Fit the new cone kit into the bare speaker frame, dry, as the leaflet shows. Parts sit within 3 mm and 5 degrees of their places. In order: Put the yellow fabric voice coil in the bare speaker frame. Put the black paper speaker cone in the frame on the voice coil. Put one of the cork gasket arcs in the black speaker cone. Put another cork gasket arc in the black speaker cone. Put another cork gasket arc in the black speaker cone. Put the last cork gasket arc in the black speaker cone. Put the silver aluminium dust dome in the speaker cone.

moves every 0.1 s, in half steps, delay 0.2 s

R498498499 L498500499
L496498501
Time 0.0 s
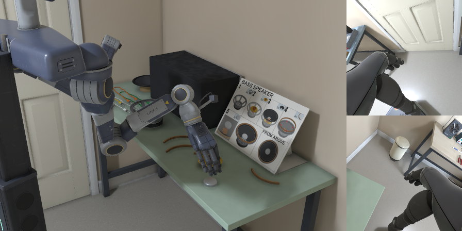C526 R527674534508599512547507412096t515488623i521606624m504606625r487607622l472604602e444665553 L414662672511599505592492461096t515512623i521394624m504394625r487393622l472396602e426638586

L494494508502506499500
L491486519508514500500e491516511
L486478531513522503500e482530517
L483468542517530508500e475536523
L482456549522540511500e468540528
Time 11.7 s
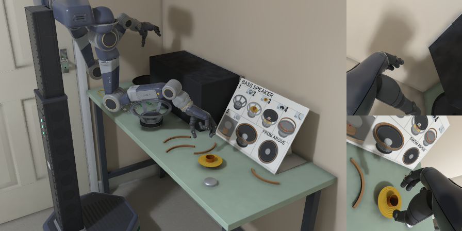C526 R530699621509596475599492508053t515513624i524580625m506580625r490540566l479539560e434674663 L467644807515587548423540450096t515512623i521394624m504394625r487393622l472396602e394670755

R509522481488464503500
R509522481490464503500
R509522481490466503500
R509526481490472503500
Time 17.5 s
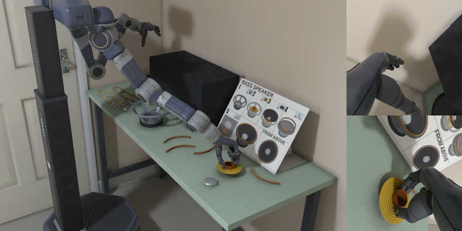C526 R555719598519593469586500551035t515522624i523572626m506572625r490540564l479539558e471660651 L467644807515587548423540450096t515512623i521394624m504394625r487393622l472396602e394670755

Rr500500497l501500497
hold
Rr500500497l500500498
R498496501l500500498
R498492501
R498486501t501506499i499496499m500497499r500501498l500501498
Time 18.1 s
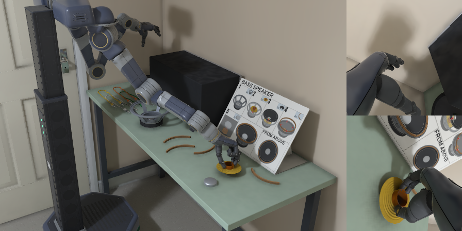C526 R555719598519593469586500551035t515522624i524572625m506571625r490540560l479539554e471660651 L467644807515587548423540450096t515512623i521394624m504394625r487393622l472396602e394670755

R498478501
R498470501l500501499
R496460501t500507499r500502499
R490442509500494500500e504498515
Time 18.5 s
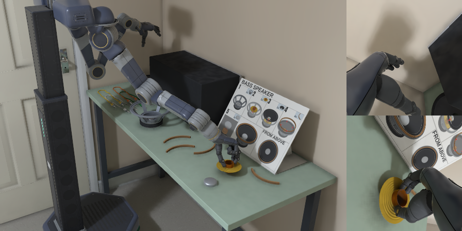C526 R555716598519593469586500551035t516522624i524572625m506571625r490541558l479540552e471660652 L467644807514587548423540450096t515512623i521394624m504394625r487393622l472396602e394670755

R481432522500488500500e500500521
R461444548500480500500
R441464572500474500500t501509498l500501500
R433478581500470500500t501510498i500495499m500496499r499501499l500501499
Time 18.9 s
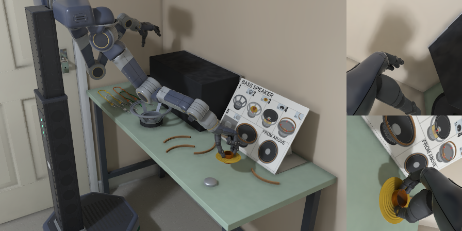C526 R552703602521593470583500556035t515522624i524572625m506571625r490542557l478541552e469661656 L467644807514587548423540450096t515512623i521394624m504394625r487393622l472396602e394670755

R432486583501470502500
R432490585501470502500
R432490585502470499500
R432490583502470499500e425524506
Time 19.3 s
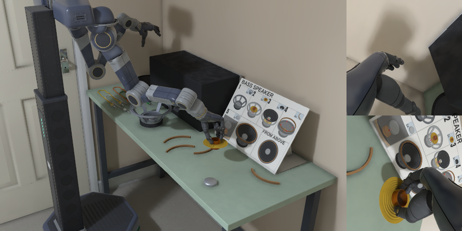C526 R537698622528593475566500575035t516522624i524572625m507571625r490543556l478542551e453669661 L467644807514587548423540450096t515512623i521394624m504394625r487393622l472396602e394670755

R430490584501470502500
R432488585501470502500
R432488585502470501500
R432490583502468501500
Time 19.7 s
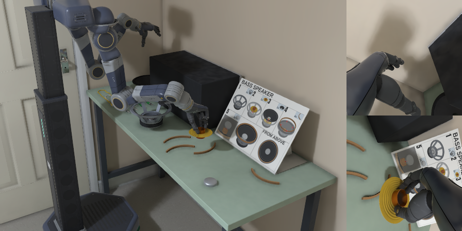C526 R524696639532593481550501587035t516522624i524572625m507571625r490543556l478542551e435674660 L467644807514587548423540450096t515512623i521394624m504394625r487393622l472396602e394671755

R432490583502468499500
R434490583502470499500
R434490583501470502500
R434490585501470502500t501508498
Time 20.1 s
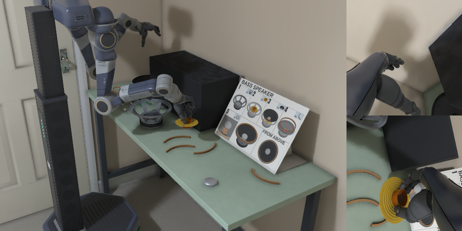C526 R509694658536593489528500596035t516522624i524572625m507571625r490543556l478542551e418674651 L467644807514587548423540450096t515512623i521394624m504394625r487393622l472396602e394671755

R434488585502470499500t501509498
R434488583502470499500t501508499
R433488581502470501500t501509499
R434488583501470502500t500507499i499496499m500497499
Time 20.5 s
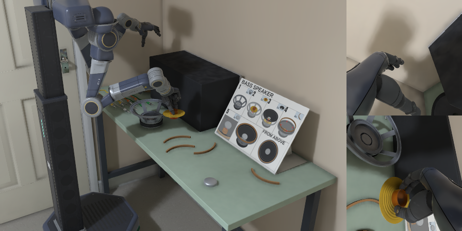C526 R495691677537593498505500600035t516522624i524572625m507571625r490543556l478542551e408672642 L467644807514587547423540450096t515512623i521394624m504394625r487393622l472396602e394671755

R436490582500470500500t500508498
R436490582502470499500t500507499
R435494580502470499500r500499500l501500501
R441518572500468500500t501507499i500496500r500499501
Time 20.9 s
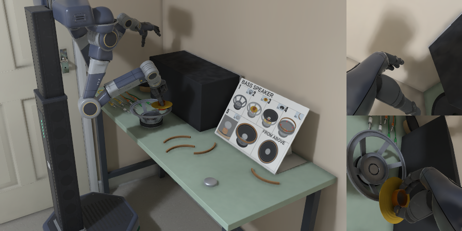C526 R479689698536593507479500598035t516522624i524572625m507571625r490543556l478542551e408671637 L467644807515587548423540450096t515512623i521394624m504394625r487393622l472396602e394671755

R453544561501466502500
R469562538502472501500t501508499
R485568514502478499500t501509498i499495499r500501499
R494556502500486500500t501510498m499496499l500500499
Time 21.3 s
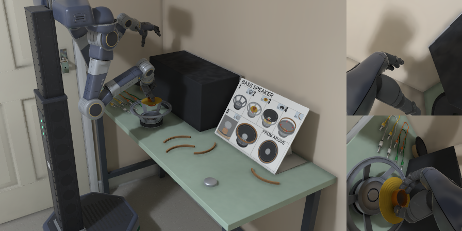C526 R469695712533593515459500591035t516522624i524572626m507571625r490542557l479542552e411671635 L467644807515587547423540450096t515512623i521394624m504394625r487393622l472396602e394671755

R499538498500492500500
R499520498t500508499m500497499r500500499
Rt500507499i500496499
Rr500500501l500500501
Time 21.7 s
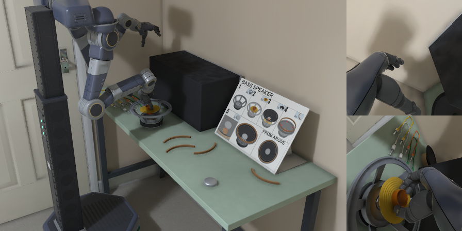C526 R468706713531593518450500587035t516522624i523572626m506571625r490543556l478542551e411671634 L467644807515587548423540450096t515512623i521394624m504394625r487393622l472396602e394671755

Rm500498500
hold
hold
hold
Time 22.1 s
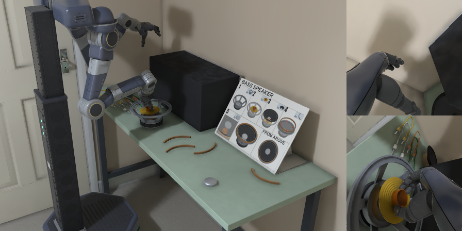C526 R468707713532593518450500587035t516522624i524572625m506571625r490543557l478542552e411671634 L467644807515587547423540450096t515512623i521394624m504394625r487393622l472396602e394671755

hold
R499500498
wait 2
R498498499
R499500498
R501504496502498501500
R503508495503498503500
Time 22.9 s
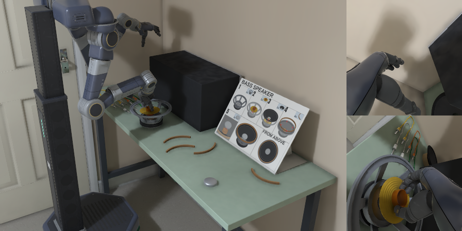C526 R468707712532593518450500587035t516522624i524572625m506572625r490543557l478542552e410671634 L467644807515587547423540450096t515512623i521394624m504394625r487393622l472396602e394671755

R505508495
R505508495503500503500
R502508493
R502510493501500502500
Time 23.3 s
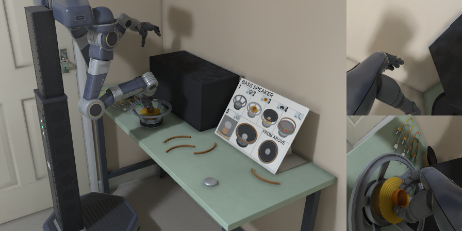C526 R469708711530593520449498586035t516522624i524572625m506572625r490543557l478542552e410671635 L467644807515587547423540450096t515512623i521394624m504394625r487393622l472396602e394671755

R501510496
R499508498
R498508499
R498508499
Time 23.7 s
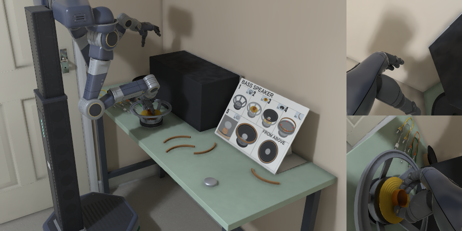C526 R470711711528594521449496586035t516522624i524572625m506572625r490543557l478542552e410671635 L467644807515587547423540450096t515512623i521394624m504394625r487393622l472396602e394671755

R498508501
R498508501
R498508499
R498508499
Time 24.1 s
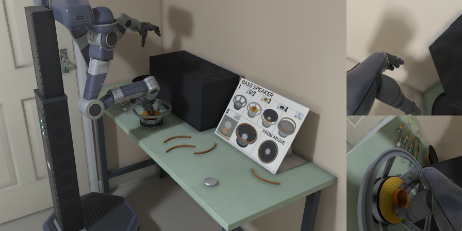C526 R469713711528594520449496586035t516522624i524572625m506572625r490543557l478542552e410671635 L467644807515587547423540450096t515512623i521394624m504394625r487393622l472396602e394671755

hold
hold
hold
R499500498t500504500i500498500
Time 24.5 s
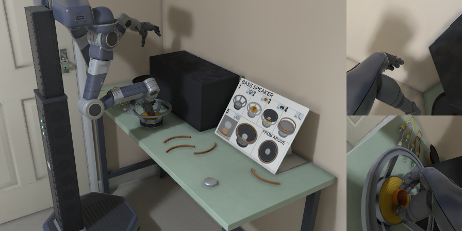C526 R469714711528594521449496586035t516522624i524572625m506572625r490543557l478542552e410671635 L467644807515587547423540450096t515512623i521394624m504394625r487393622l472396602e394671755

Rt500501500i500499500m500499500
Rt500499500i500501500m500502500
Rt500497500i500503500m500503500
Rt500496500i500504500m500504500
R498500501t500495500i500506500m500505500r500499502l500499501
Ri500506500r500500503
Ri500505500r500498505l501498503
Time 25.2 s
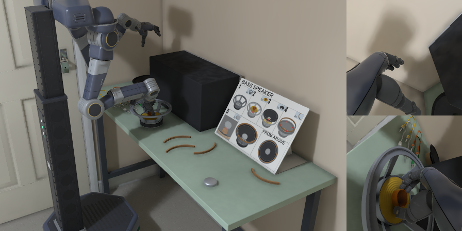C526 R469714710528594521449496586042t515518625i524575625m506575625r490543557l478542552e410671635 L467644807515587547423540450096t515512623i521394624m504394625r487393622l472396602e394671755

Rr500500504l501499503
Rr500500502
Rr500500502l500500502
R499496498i500499500
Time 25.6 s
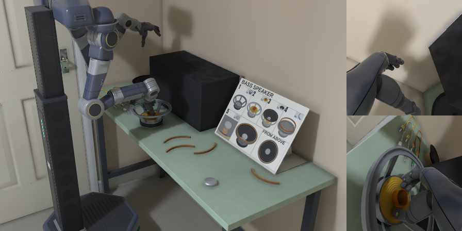C526 R469714711528594520449496586049t515515625i524580625m506578625r490542562l478540555e410671635 L467644807515587547423540450096t515512623i521394624m504394625r487393622l472396602e394671755

R499492498r500500502l500500502
R498488499i500498500r500499501
R498480501r500499501l501500502
R498472499r500499501
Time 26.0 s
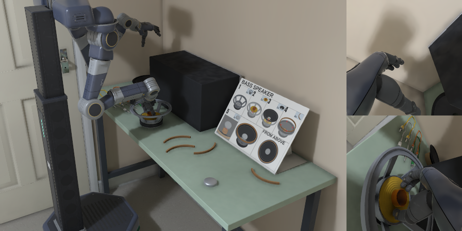C526 R470713711528594521449496586049t515515625i524580625m506578625r490542564l478540557e410671635 L467644807515587547423540450096t515512623i521394624m504394625r487393622l472396602e394671755

R499460498
R500448500
R498452501
R498474499
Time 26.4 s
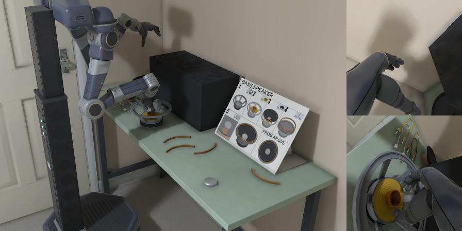C526 R469706711528594521449496586049t515515625i524579625m506578625r490540566l479540559e411672636 L467644807515587547423540450096t515512623i521394624m504394625r487393622l472396602e394671755

hold
hold
hold
Lr500501500
